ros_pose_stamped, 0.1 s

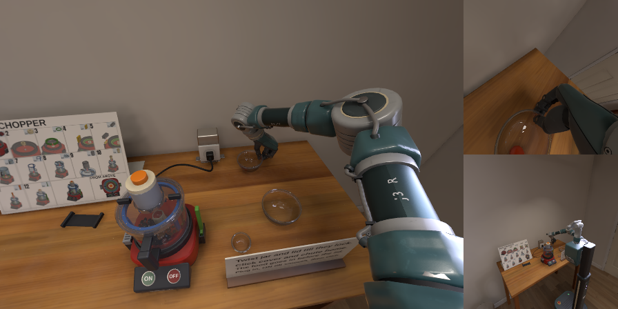R 652 -214 58, 0 9 -100, 9 -99 -9, 0, tips 16 39 124, 23 52 125, 8 50 125, -10 42 56, -22 41 51. Base. Camera 138 -16 555, 74 -11 -67, -15 -99 0
pose: {position: {x: 0.6520, y: -0.2144, z: 0.0579}, orientation: {x: -0.998, y: -0.047, z: -0.002, w: 0.047}}
gripper: {position: 0.0000}
thumb: {thumb_x: 0.0159, thumb_y: 0.0387, thumb_z: 0.1242}
index: {index_x: 0.0234, index_y: 0.0520, index_z: 0.1252}
middle: {middle_x: 0.0081, middle_y: 0.0504, middle_z: 0.1253}
ring: {ring_x: -0.0103, ring_y: 0.0416, ring_z: 0.0563}
little: {little_x: -0.0217, little_y: 0.0413, little_z: 0.0515}
base: {forward: 0.0000, left: 0.0000, turn_left: 0.000}

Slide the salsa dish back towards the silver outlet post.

pose: {position: {x: 0.6449, y: -0.1887, z: 0.0572}, orientation: {x: -0.998, y: -0.047, z: -0.001, w: 0.048}}
thumb: {thumb_x: 0.0178, thumb_y: 0.0667, thumb_z: 0.1112}
index: {index_x: 0.0210, index_y: 0.0400, index_z: 0.1192}
middle: {middle_x: 0.0050, middle_y: 0.0363, middle_z: 0.1174}
ring: {ring_x: -0.0101, ring_y: 0.0435, ring_z: 0.0555}
little: {little_x: -0.0216, little_y: 0.0422, little_z: 0.0506}
base: {forward: 0.0001, left: 0.0000, turn_left: 0.000}
